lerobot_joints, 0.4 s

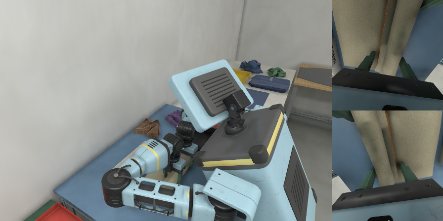R joints 124 25 -93 126 91 -86 11, 358 -57 18, -1 1 -100, 100 0 -1, 66. L joints 122 26 -92 127 91 -89 11, 356 67 18, 0 1 -100, -100 0 0, 66. Torso joints 357. Base. Camera -28 707 821, 47 -72 -50, -84 -54 -1
{"right_j1.pos": 123.8, "right_j2.pos": 25.2, "right_j3.pos": -93.5, "right_j4.pos": 126.0, "right_j5.pos": 91.4, "right_j6.pos": -85.8, "right_j7.pos": 10.8, "right_grip.pos": 60, "left_j1.pos": 122.0, "left_j2.pos": 26.3, "left_j3.pos": -91.8, "left_j4.pos": 126.9, "left_j5.pos": 90.6, "left_j6.pos": -88.8, "left_j7.pos": 10.7, "left_grip.pos": 60, "t1.pos": 356.9, "forward.pos": 0.0, "left.pos": 0.0, "turn_left.pos": 0.0}

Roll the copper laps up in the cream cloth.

{"right_j1.pos": 124.9, "right_j2.pos": 25.2, "right_j3.pos": -92.2, "right_j4.pos": 126.0, "right_j5.pos": 93.1, "right_j6.pos": -86.7, "right_j7.pos": 10.8, "right_grip.pos": 60, "left_j1.pos": 123.1, "left_j2.pos": 26.3, "left_j3.pos": -90.5, "left_j4.pos": 126.9, "left_j5.pos": 92.4, "left_j6.pos": -89.7, "left_j7.pos": 10.7, "left_grip.pos": 60, "t1.pos": 356.9, "forward.pos": 0.0, "left.pos": 0.0, "turn_left.pos": 0.0}
